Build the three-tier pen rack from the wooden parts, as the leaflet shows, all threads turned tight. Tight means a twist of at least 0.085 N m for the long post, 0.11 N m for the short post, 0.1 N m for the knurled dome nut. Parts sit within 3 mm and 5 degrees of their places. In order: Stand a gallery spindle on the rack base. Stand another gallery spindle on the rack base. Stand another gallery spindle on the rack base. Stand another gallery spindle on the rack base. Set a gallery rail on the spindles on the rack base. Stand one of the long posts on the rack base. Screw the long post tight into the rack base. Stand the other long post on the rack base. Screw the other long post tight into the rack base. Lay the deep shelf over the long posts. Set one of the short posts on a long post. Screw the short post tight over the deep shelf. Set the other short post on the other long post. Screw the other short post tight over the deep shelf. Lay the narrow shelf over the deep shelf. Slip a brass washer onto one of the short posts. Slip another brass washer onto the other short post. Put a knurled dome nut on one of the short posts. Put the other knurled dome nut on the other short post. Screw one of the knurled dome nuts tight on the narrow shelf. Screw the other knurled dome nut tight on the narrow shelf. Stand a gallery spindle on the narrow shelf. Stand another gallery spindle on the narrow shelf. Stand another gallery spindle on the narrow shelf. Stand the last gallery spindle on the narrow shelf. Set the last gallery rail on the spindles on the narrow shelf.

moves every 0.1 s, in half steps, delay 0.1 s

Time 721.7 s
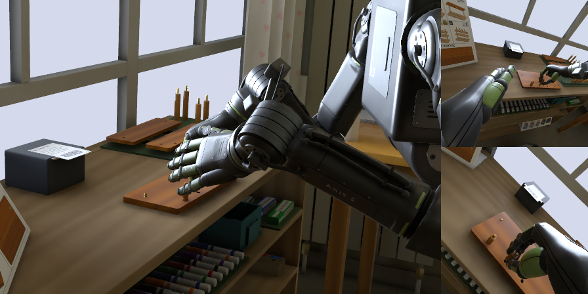C515 R496603588493600495401494509004t515538625i524558626m506556625r490543556l478542551e561596643 L514576513535557574592493462030t556396575i526356596m505346602r483356597l461379588e587573445

Rt502510496i499493497m500497499
hold
R501500501
R501504501499500499500
R501506501
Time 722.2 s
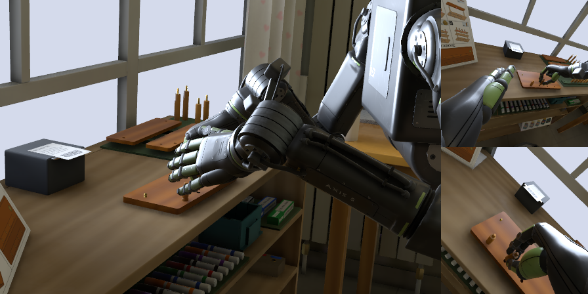C515 R496604588493600495401494509004t515538624i524558625m506556625r490543556l478542551e561596643 L514576513535557574592493462030t556396575i526356596m505346602r483356597l461379588e587573445

R501504501
R501502501
R501502501
R501504501
R501504501
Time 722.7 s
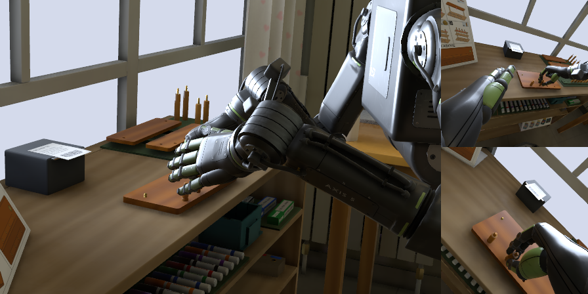C515 R496605588494600494401494509004t515538624i524558625m506556625r490543556l478542551e562596643 L514576513535557574592493462030t556396575i526356596m505346602r483356597l461379588e587573445

hold
R501502501
hold
hold
R501498501
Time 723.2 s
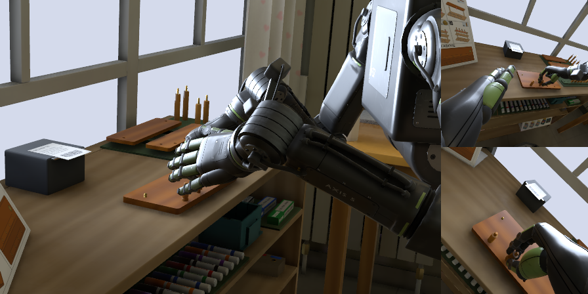C515 R496605588493600495401494509003t515539624i524558625m506556625r490543556l478542551e562596643 L514576513535557574592493462030t556396575i526356596m505346602r483356597l461379588e587573445

R501496501
R501496501500500497500
hold
R500498500499500499500
R501500501499500499500
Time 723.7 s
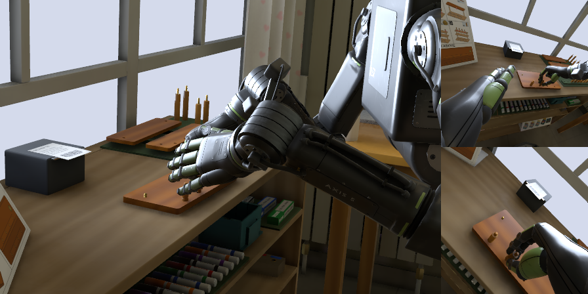C515 R496605588495600494401496509004t515539624i524558625m506556625r490543556l478542551e561596643 L514576513535557574592493462030t556396575i526356596m505346602r483356597l461379588e587573445

hold
R500502503
R500504503
R501506501t502509498
hold
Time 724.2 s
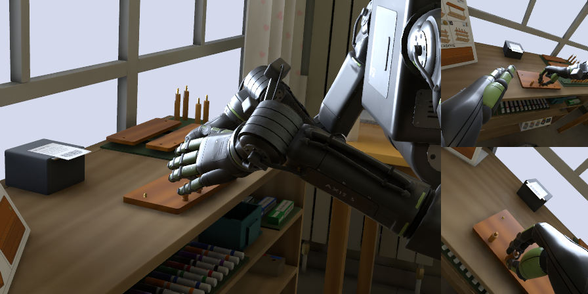C515 R496605588495600494401496510003t515539624i524558625m506556625r490543556l478542551e562597643 L514576513535557574592493462030t556396575i526356596m505346602r483356597l461379588e587573445

hold
hold
R500502503
R500498503501500501500
R501498501504500507500
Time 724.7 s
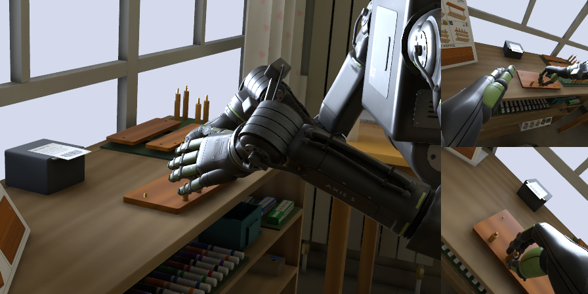C515 R496605588494600495401495510004t515538625i524558625m506556625r490543556l478542551e562597643 L514576513535557574592493462030t556396575i526356596m505346602r483356597l461379588e587573445

R503498503507500513500
R503498503506500511500
R501500501
R501502501500500500500
R501504501
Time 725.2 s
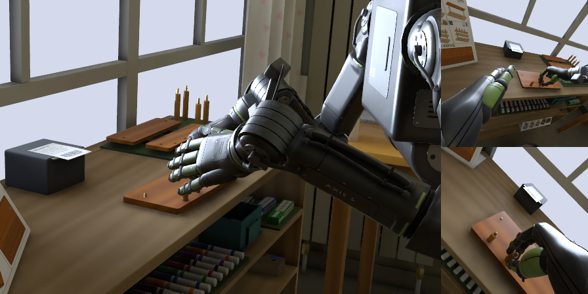C515 R496605588489599498401489509004t515538625i524558625m506556625r490543556l478542551e563597644 L514576513535557574592493462030t556396575i526356596m505346602r483356597l461379588e587573445

R501504501
R499504501
hold
hold
R501498501
hold
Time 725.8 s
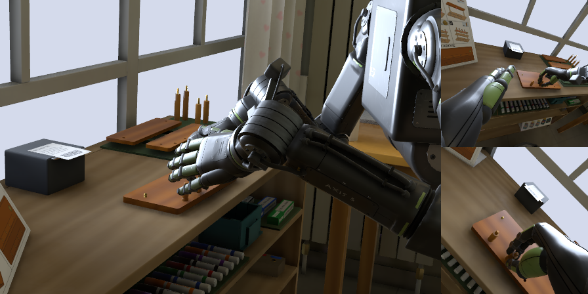C515 R496606588489599498401489509004t515538625i524558625m506556625r490543556l478542551e563597644 L514576513535557574592493462030t556396575i526356596m505346602r483356597l461379588e587573445

hold
R501502501
R501504501t502507497i498495498m500498499
Rt501502500i499498500m500499500
Rt500499500i500501500m500501500
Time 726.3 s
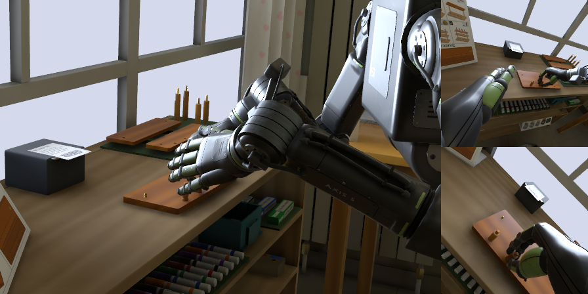C515 R496607588489599498401489509004t515538624i524558625m506556625r490543556l478542551e564597644 L514576513535557574592493462030t556396575i526356596m505346602r483356597l461379588e587573445

Rt500497500i501503500m500504500
Rt500495500i501505500m500506500
R500500503t500489500i500510500m500511500r500500503l501498502
Rt500491500i499507500m500507500r500499504l500499503
Rt500495500i499502500r500498507l501498506
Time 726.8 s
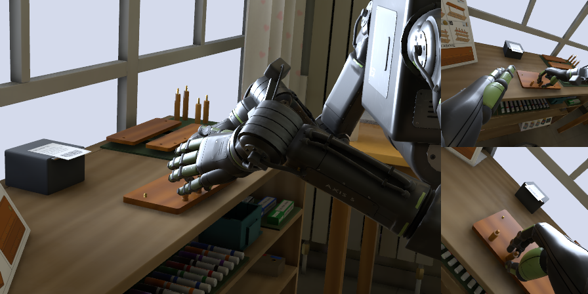C515 R496607588489599498401489509023t515528625i524567625m506566625r490542559l478540553e564597644 L514576513535557574592493462030t556396575i526356596m505346602r483356597l461379588e587573445

Rr500499504
Rr500501503l500500503
R501498501r500500502l500500502
R501494501r500499503l500500502
R501490501
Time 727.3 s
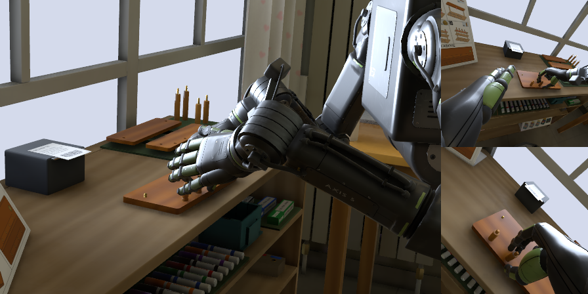C515 R496607588489599498401489509024t515527625i524566625m506567625r490541564l478540558e564597644 L514576513535557574592493462030t556396575i526356596m505346602r483356597l461379588e587573445

R500482500
R500472503t500499499i500502500m500501500
R496460516500498500500e476488507
R492454531500494500500t500499500i500501500
R484458560501490499500
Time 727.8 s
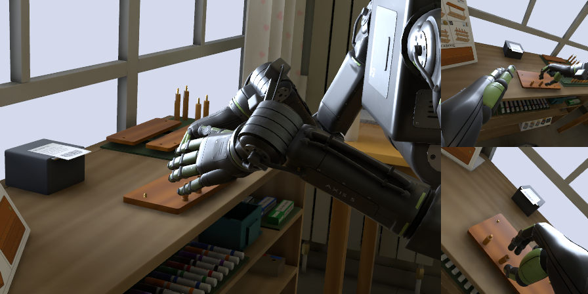C515 R495599591489599498401489507026t515526624i524568625m506567625r490540566l479540559e559595645 L514576513535557574592493462030t556396575i526356596m505346602r483356597l461379588e587573445

R481468585500484497500
R485474598500482497500
R492480602501482499500
R501484602500482500500
R509486602500482500500
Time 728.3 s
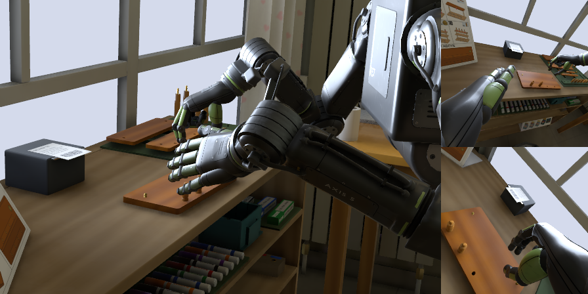C515 R492592619491600497401490490026t515526625i524567625m506568625r490540566l479540559e567584667 L514576513535557574592493462030t556396575i526356596m505346602r483356597l461379588e587573445

R521492599501482499500
R528496597500482497500
R536500594500482497500
R543504590501482499500e597446539
R550508586501482499500e598468515
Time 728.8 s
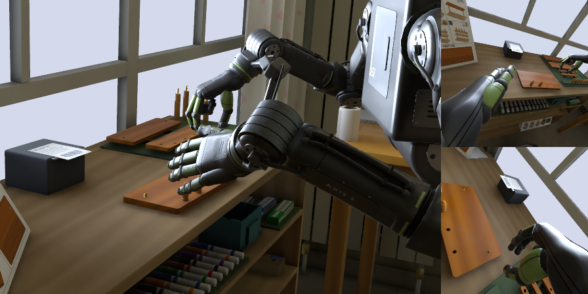C515 R500592642492600497404492475026t515526625i524567625m506568625r490540566l479540559e590567685 L514576513535557574592493462030t556396575i526356596m505346602r483356597l461379588e587573445

R553510583501482499500e590488496
R556514577501484499500
R554516567501484499500
R547514555501486499500
R537510539501490499500
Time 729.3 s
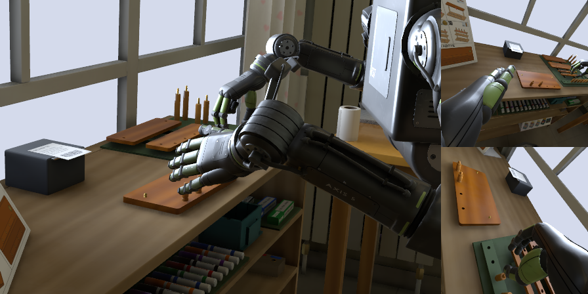C515 R515596662493600497409492460026t515526625i524567625m506568625r490540566l479540559e611567681 L514576513535557574592493462030t556396575i526356596m505346602r483356597l461379588e587574445

R520506520
hold
hold
hold
hold
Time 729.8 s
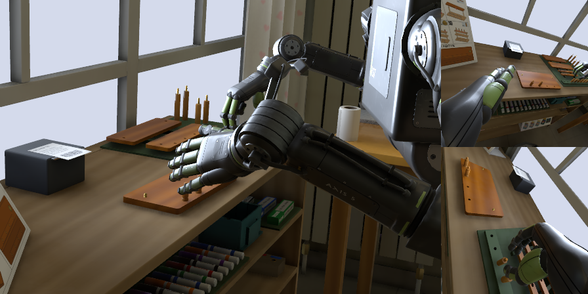C515 R517596663494600497409493459026t515526625i524567625m506568625r490540566l479540559e613567680 L514576513535557574592493462030t556396575i526356596m505346602r483356597l461379588e587573445

hold
R497498497
hold
hold
hold
R499522499
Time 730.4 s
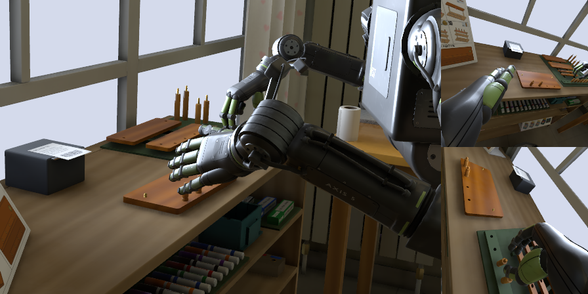C515 R517596663494600497409493459026t515526625i524567625m506568625r490540566l479540559e613567680 L514576513535557574592493462030t556396575i526356596m505346602r483356597l461379588e587573445

R499544499
R500546500
R500536500
R500522500
R500508500
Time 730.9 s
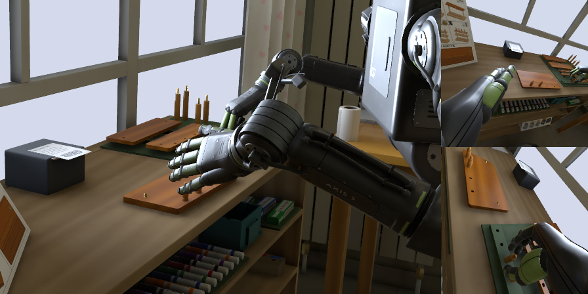C515 R517606663494600497409493459026t515526625i524567625m506568625r490540566l479540559e614570678 L514576513535557574592493462030t556396575i526356596m505346602r483356597l461379588e587573445

hold
hold
Rt500506500i500495500m500495500
hold
Rt500506500i500495500m500495500
Rt500505500i500495500m500495500
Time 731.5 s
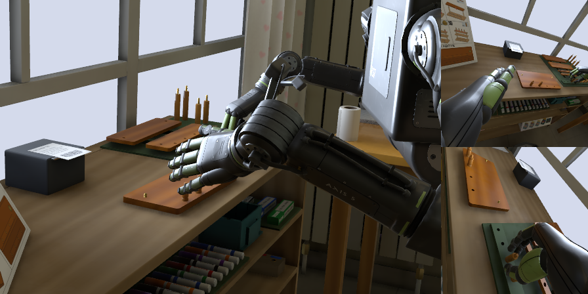C515 R517606663494600497409493459017t515531625i524563625m506563625r490540566l479540559e614570678 L514576513535557574592493462030t556396575i526356596m505346602r483356597l461379588e587573445

Rt500505500i500495500m500495500
Rt500505500i500495500m500495500
Rt500505500i500494500m500495500
Rt500501500i500494500m500495500
Rt500504498i499498499m500499499
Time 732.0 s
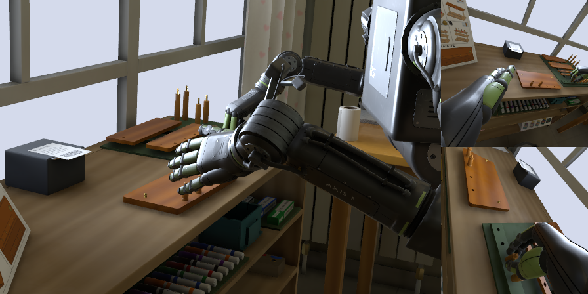C515 R517606663494600497409493459006t515536625i524557626m506557626r490540566l479540559e614570678 L514576513535557574592493462030t556396575i526356596m505346602r483356597l461379588e587573445

Rt501509497i499498498m500497498r500500498l500500499
Rt501513495i499498498m500497497r500500497l501500497
R499496499
R499490499t501510497i499495499m500495498r500500497
R499482499r500500497l500500498
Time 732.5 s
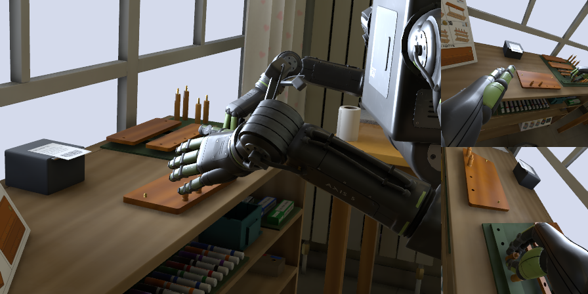C515 R517605663494600497409493459004t516538624i524557625m506558625r490540563l479540556e614570678 L514576513535557574592493462030t556396575i526356596m505346602r483356597l461379588e587573445

R499476499i498494498l500500498
R499460496500498500500t500509497r500500497l500500498
R496448484i499495498l500501498
R487454453499492499500r500501497l500501498
R479470421499486499500
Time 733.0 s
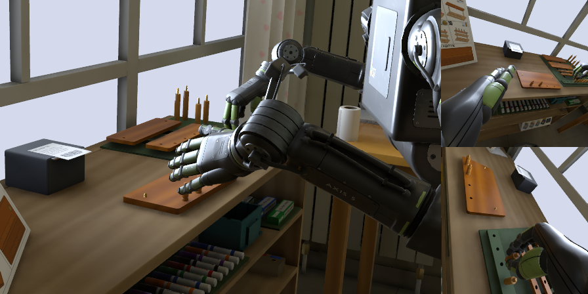C515 R516596660494600497410493458004t515537624i524556625m507557625r490540559l479540554e611567681 L514576513535557574592493462030t556396575i526356596m505346602r483356597l461379588e587573445

R475482405499484499500l500501498
R474488404497486497500r500501499
R475492403497484497500
R475498403499484499500
R475504403497484500500r499501499
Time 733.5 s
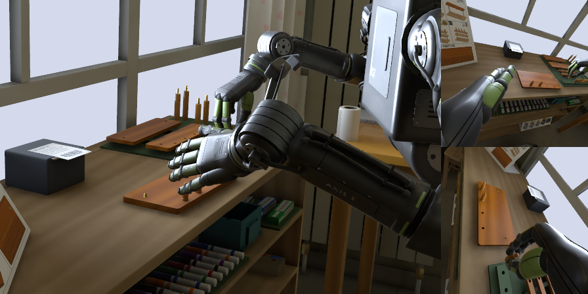C515 R510593635497600495417495445004t515538624i524556625m507557625r490541557l478541551e592560689 L514576513535557574592493462030t556396575i526356596m505346602r483356597l461379588e587573445

R475508403496486499500e415536481
R475514403496484499500e418566456
R476518404497484500500
R478520411497486500500
R482522427499488499500
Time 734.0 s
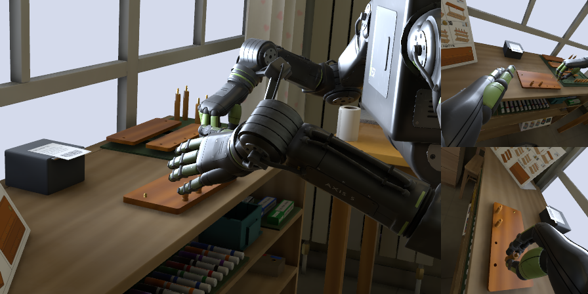C515 R503597609499600493425495434004t515538624i524556625m507557625r490542556l478541551e571574678 L514576513535557574592493462030t556396575i526356596m505346602r483356597l461379588e587573445

R490526453499492499500
R497526480
R500518497
R501506501
hold
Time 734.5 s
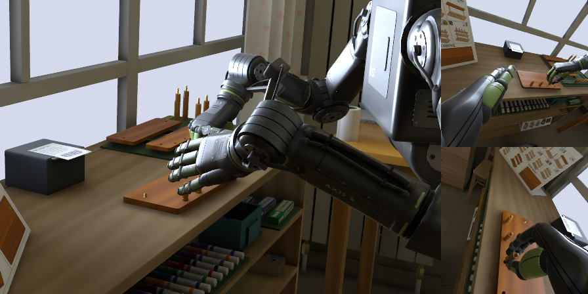C515 R501603601501600492429495430004t515538624i524556625m507557625r490542556l478541551e568579673 L514576513535557574592493462030t556396575i526356596m505346602r483356597l461379588e587573445

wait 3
R501498501
R503498503
hold
Rt501509497m499494497r500501499
hold
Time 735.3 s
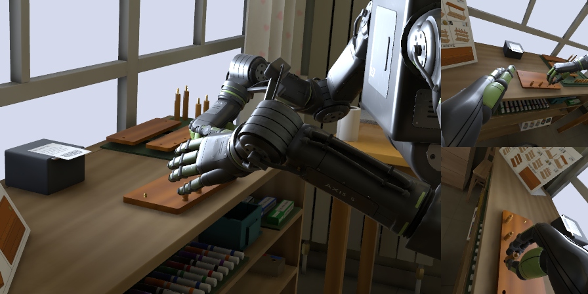C515 R502602601500600492429495430004t515538624i524556625m507557625r490542556l478541551e568579674 L514576513535557574592493462030t556396575i526356596m505346602r483356597l461379588e587573445

hold
R501504499503500511500
R503510497504500518500
R504510499504500513500
hold
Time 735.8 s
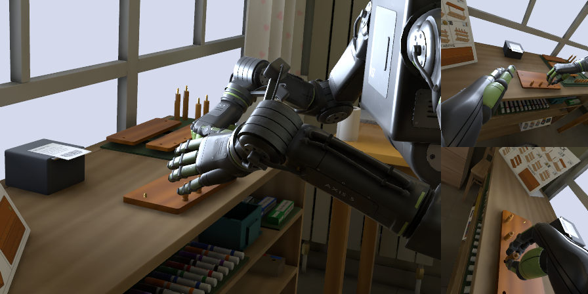C515 R502604601493600494429491430004t515538624i524556625m506557625r490543556l478541551e571579674 L514576513535557574592493462030t556396575i526356596m505346602r483356597l461379588e587573445

R500502500
R500504500
R500504500
R500504500
hold
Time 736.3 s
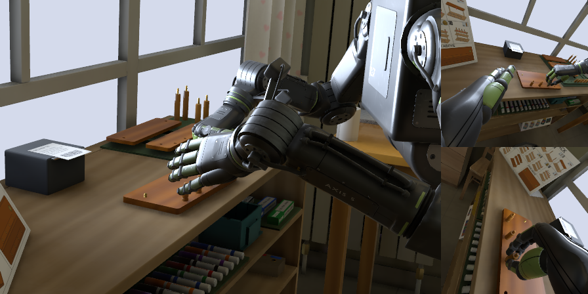C515 R502605601492600495429491430004t515538624i524556625m506557625r490543556l478541551e572580674 L514576513535557574592493462030t556396575i526356596m505346602r483356597l461379588e587573445

hold
hold
R501502501
R501506501
R500508500
